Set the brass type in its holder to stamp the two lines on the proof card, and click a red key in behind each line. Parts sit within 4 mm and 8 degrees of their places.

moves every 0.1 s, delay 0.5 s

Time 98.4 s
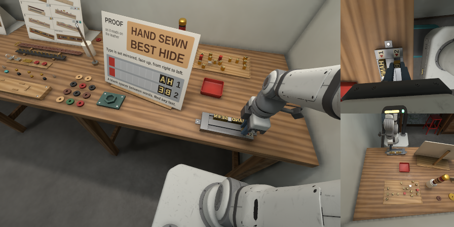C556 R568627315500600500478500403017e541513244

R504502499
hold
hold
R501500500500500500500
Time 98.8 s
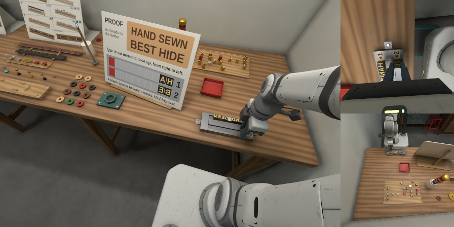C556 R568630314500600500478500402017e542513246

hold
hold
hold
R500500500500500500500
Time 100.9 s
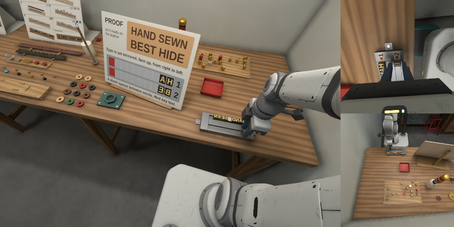C556 R569627314500600500478500402026e541513245

R495500565501474497500
R494499570501472497500
R494500572501472497500
R494500572502472497500
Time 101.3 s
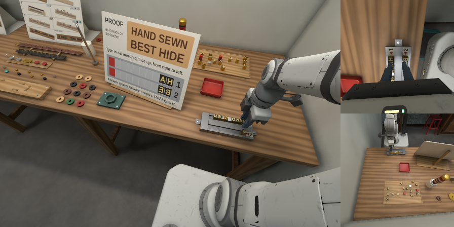C556 R569623323502600500490500400026e543513248

R494500572502472497500
R493499572503472497500
R494499573503472498500
R494499572503471498500
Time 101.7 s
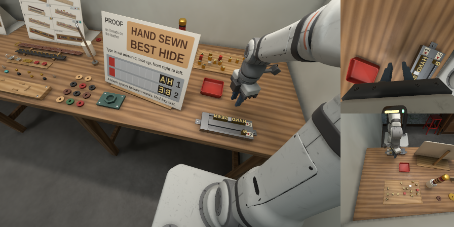C556 R566623350506600501526499403026e548514269

R494500573503471498500
R493500573504472498500
R493499573504472498500
R494499571504472499500
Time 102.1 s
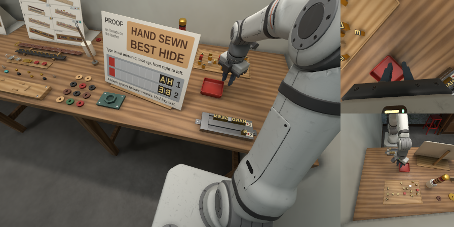C556 R564624379509599506561499421026e549520291

R493499569504473499500
R494500561504476500500
R495502551504480500500
R497505537503485500500
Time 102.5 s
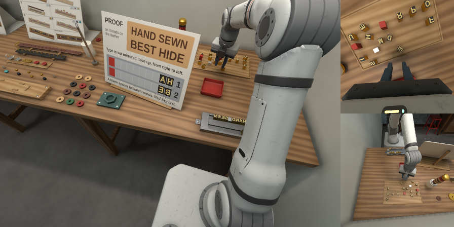C556 R561624408507599512587500451026e549531311

R498509524502491500500
R499509512502495500500
R500506505501498500500
R500503501
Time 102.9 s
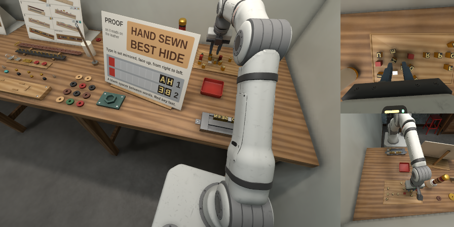C556 R558624434503598518599500484026e549549330

hold
hold
hold
hold
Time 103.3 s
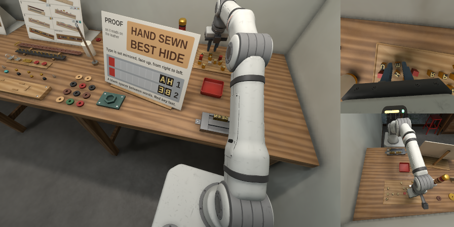C556 R557627443501598521600500497026e550561338

R501502500500501500500
R502504500
R502509501500501500500
R501512501
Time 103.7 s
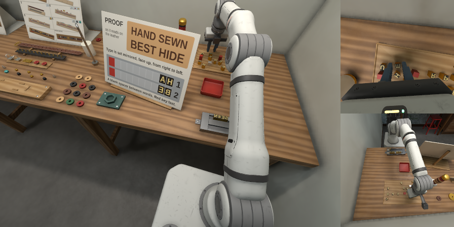C556 R557628444501598521600500497026e550561339

R500512500
R499507499
hold
R500500500
hold
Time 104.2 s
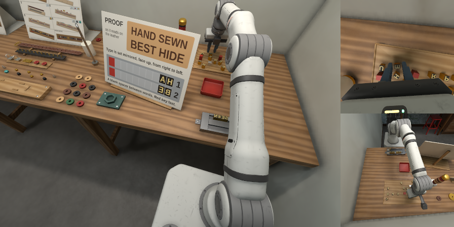C556 R558629444501598521600500496026e550562339

hold
R500500500500500500484
hold
hold
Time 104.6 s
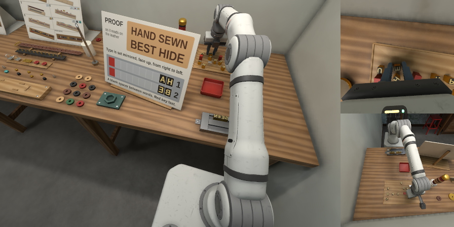C556 R558633444501598521600500495026e550562339

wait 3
R500498499500500500493
R500492499
R500483500
R500472500
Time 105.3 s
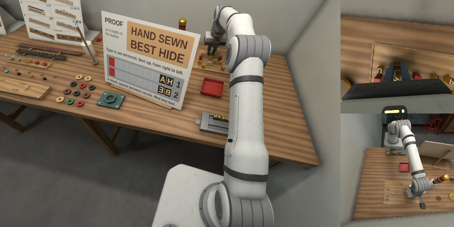C556 R558633444501598521600500495017e550563340

R500466498
R500473492500498500500
R500486485500495500500
R501496472500491500500
R502498459500487500500
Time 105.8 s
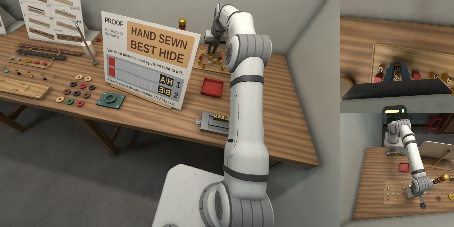C556 R558630444501598521600500495017e550562339

R503498444500483500500
R503499434500480500500
R503500428499478500500
R503500426499477500500
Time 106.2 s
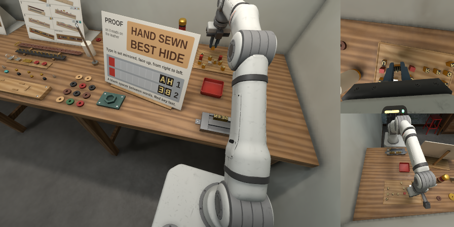C556 R558620441500598521600500498017e550557336

R503500426499477500500
R503500426499477500500
R503500426499477500500
R503501426499477500500
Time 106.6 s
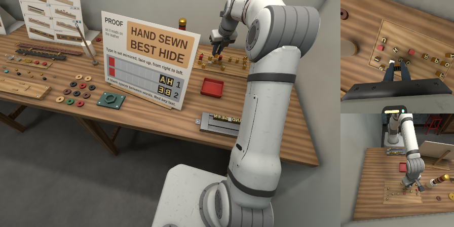C556 R559620420496598521598500521017e551537318

R504500426499477500500
R504500426499477500500
R504500426499477500500
R503500426499477500500
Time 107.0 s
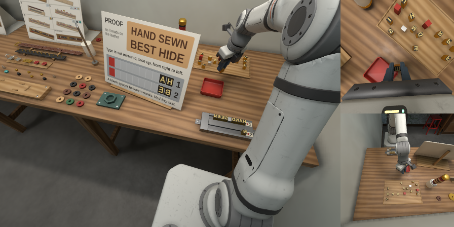C556 R560620391489598519586499551017e552523296

R503499427499477499500
R504500431498478499500
R504500440498481500500
R503500451499485500500
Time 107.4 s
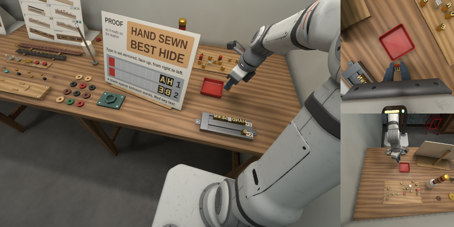C556 R562620361484598515566499575017e550515274

R502502467499489500500
R501505480499493500500
R502511492
R501514497
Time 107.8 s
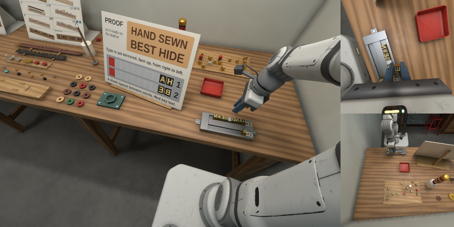C556 R563620331481598509539499592017e544513253

R500512500
R500508500
hold
hold
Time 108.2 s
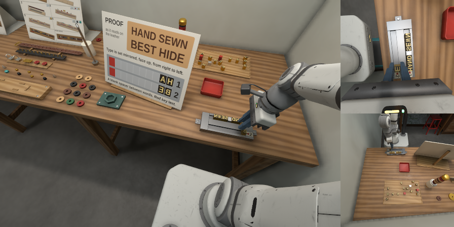C556 R564621316480598505523500597017e539513243

R500500501
hold
hold
R501502499
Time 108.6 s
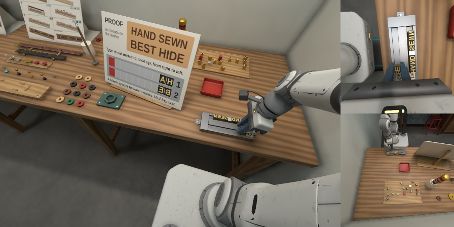C556 R564626315479598505522500597017e541513246

R502505499
R502506500
R501506500
R501506499
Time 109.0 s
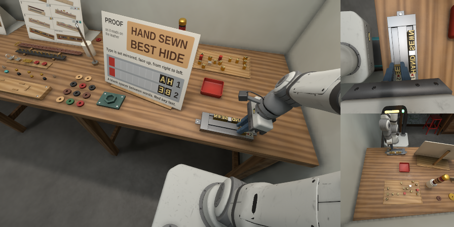C556 R564626315479598505523500597017e541513246

R502507499
R502505500
R503502500
R503500500500499499500
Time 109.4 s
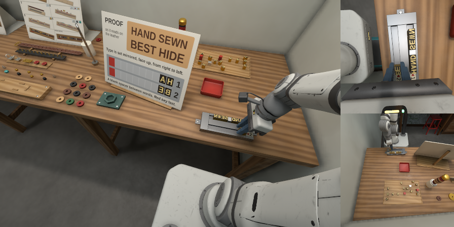C556 R564628315479598505523500597017e541513248

hold
hold
R501500500500500500500
hold
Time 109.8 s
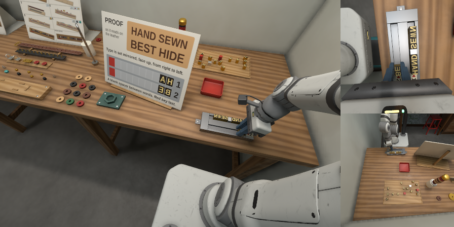C556 R565630315479598505523500597017e543513250

hold
hold
R500500500500500500500
hold
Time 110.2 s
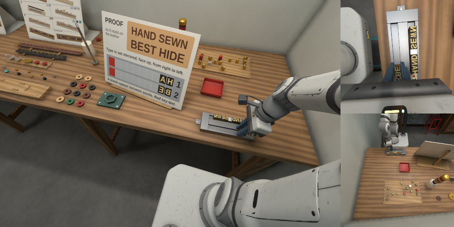C556 R565630315479598504522500598017e543513250

hold
hold
R500500500500500500510
R500500500500500500509
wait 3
R501497500
R502493500500500499500
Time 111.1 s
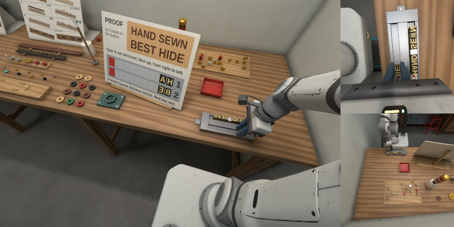C556 R565630315479598504522500598017e543513250

R502488501
R500483502500499499500
R498484510500495499500
R495490521500491499500
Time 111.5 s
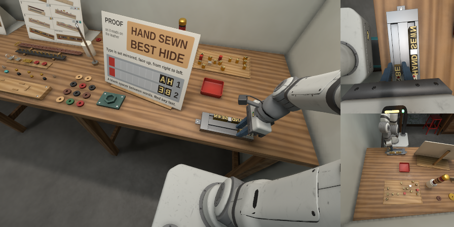C556 R565630315479598504522500598026e543513250

R492497537500485498500
R490499550500480497500
R488500559500476496500
R487500564500474496500
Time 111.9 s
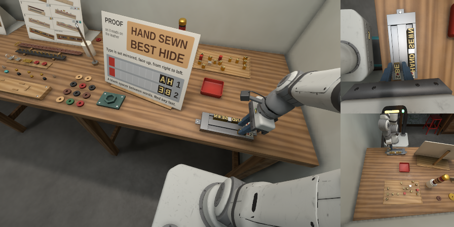C556 R565625316480598504521500598026e541513247

R486500566501473497500
R486500567502473497500
R486500567502473497500
R486500567502473497500
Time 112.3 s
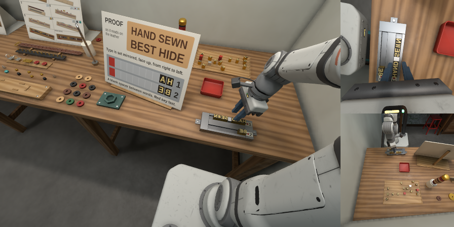C556 R562623332483599500498500600026e545513256

R486500568503473497500
R486500568504473497500
R486500568504473497500
R487500567504473498500
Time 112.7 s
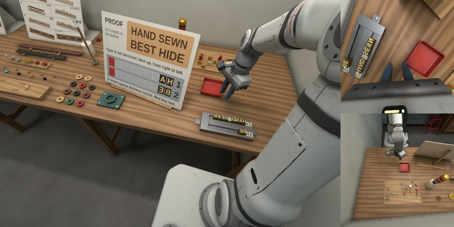C556 R556623358489599495461500592026e549516279

R488501563504475498500
R489503556504478498500
R491506543503483499500
R494509529502488500500
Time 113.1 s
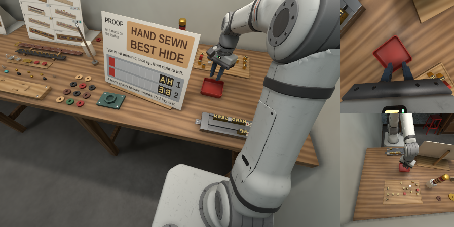C556 R550623386496600495430500571026e548525301

R497509515502494500500
R499506506
R501503501
R501501500500500500500
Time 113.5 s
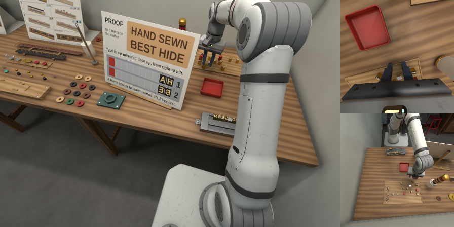C556 R545624410500600498410501544026e545538319

hold
hold
R500502500
R499505500
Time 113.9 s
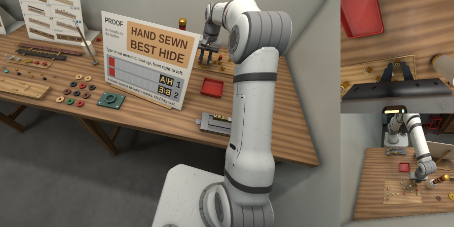C556 R544627416500600500407500537026e544544326

R499511500
R499514500
R500513499
R500508499
R500503500
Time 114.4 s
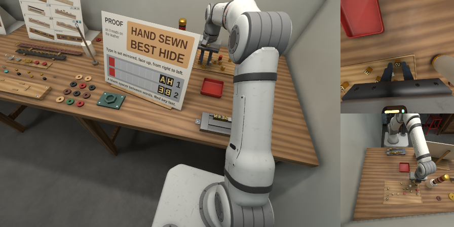C556 R544628416500600500407500537026e544544326

R500501500
hold
hold
R500499500500501500484
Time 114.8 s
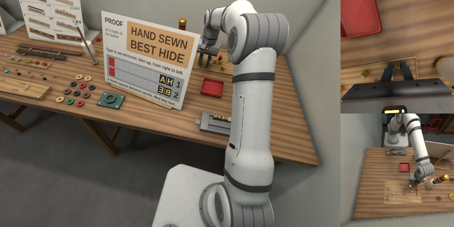C556 R544633415500600500407500537026e544545327

hold
R500500500500500500500
hold
R500499500
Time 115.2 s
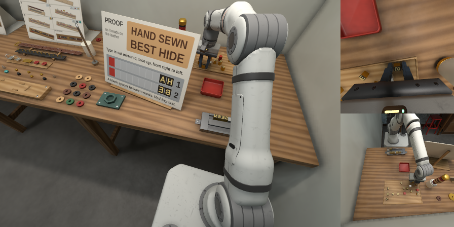C556 R544634416500600500407500537026e544545327

R500492500500500500493
R500483500
R500472499
R501467497500501500500
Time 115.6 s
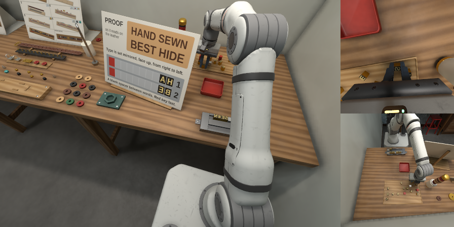C556 R544634416500600500407500537017e544545327

R502474491500504500500
R503486482500507500500
R505495466500513500500
R508498452500519500500
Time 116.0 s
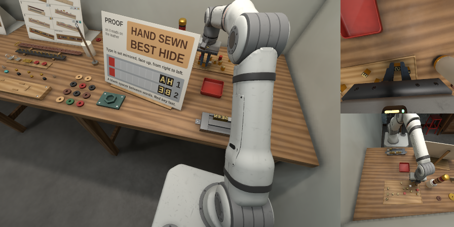C556 R544629416500600500407500537017e544545326

R511499439500524500500
R511499434499527500500
R511499431499528500500
R512500431499528500500
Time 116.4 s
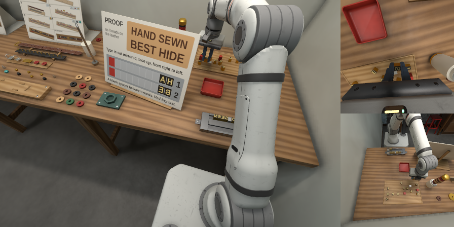C556 R545621411500600500410500544017e544540321

R512500431499528500500
R512500432499528500500
R512499431499528500500
R512499431499528500500
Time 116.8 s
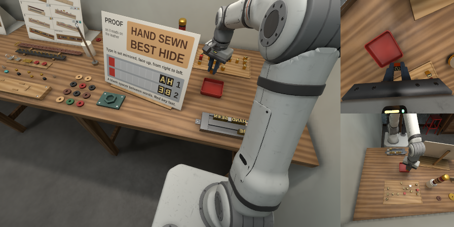C556 R549620386500600500430500572017e546526303

R512499431499528500500
R511500433499527499500
R511500438499525499500
R510500446499522500500
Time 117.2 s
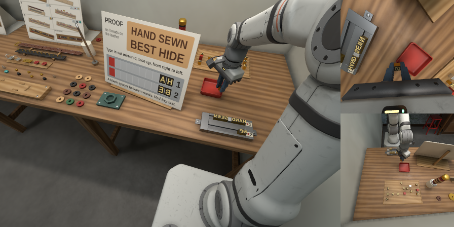C556 R554621358500600500463499593017e546516280

R507502461499516500500
R504505476499510500500
R502510490
R501513497500502500500
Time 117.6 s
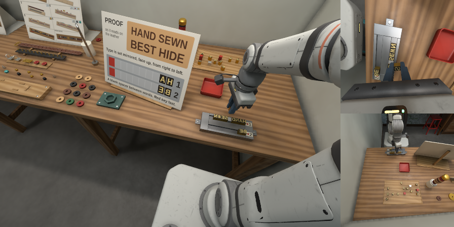C556 R558621331500600501501499600017e545513255

R501513500
R500508501
R500504500
hold
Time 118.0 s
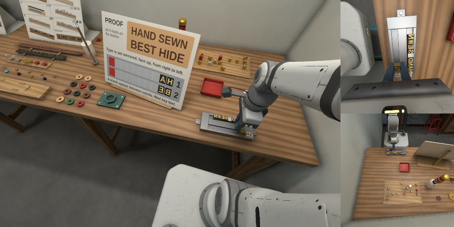C556 R561622316500600500521500598017e541514240

hold
hold
R501502500
R502505500
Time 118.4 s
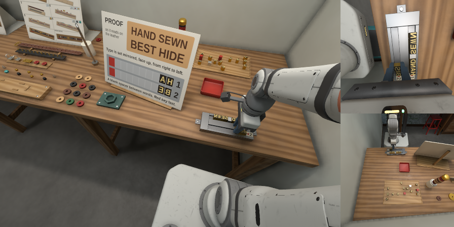C556 R561627316500600500522500597017e541513242

R502506500
R502506500
R501506500
R501506500
R502504500
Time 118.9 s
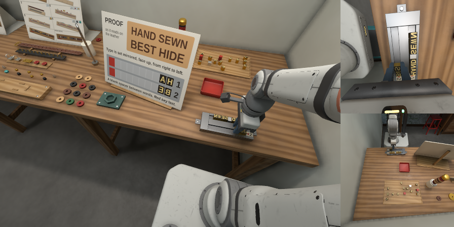C556 R561627316500600500522500598017e542513243

R503502499
hold
hold
R501500500500500500500
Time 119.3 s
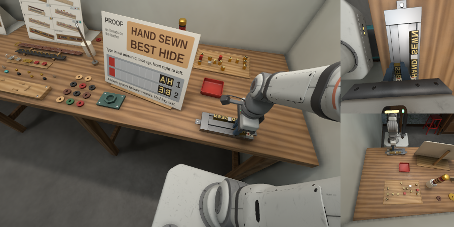C556 R562630316500600500522500598017e542513245

hold
hold
hold
R500500500
hold
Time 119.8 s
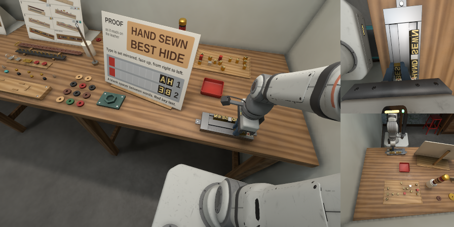C556 R562631316499600501522500597017e542513246

hold
hold
R500500500500500500510
R500500500500500500509
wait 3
R501497499
R502493499
